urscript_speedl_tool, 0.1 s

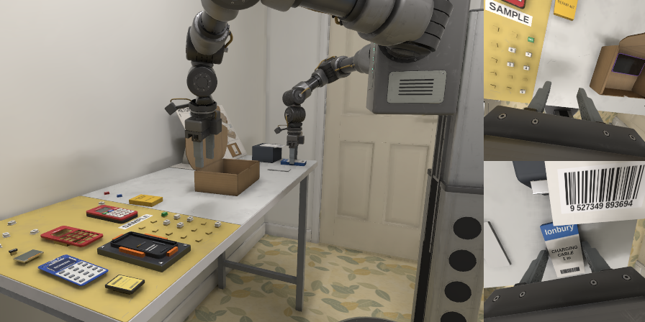R 238 288 1447, 0 100 0, 33 0 94, 66. L -99 162 837, -2 97 23, 36 -21 91, 50. Base. Camera 308, 0 20 98, 100 0 0

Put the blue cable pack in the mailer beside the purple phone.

speedl(in_tool([0.000, 0.000, 0.000, 0.00, 0.00, 0.00]), a=5) # right
rq_move(106) # right
speedl(in_tool([0.000, 0.000, 0.000, 0.00, 0.00, 0.00]), a=5) # left
rq_move(139) # left
set_base([0.000, 0.000, 0.00])
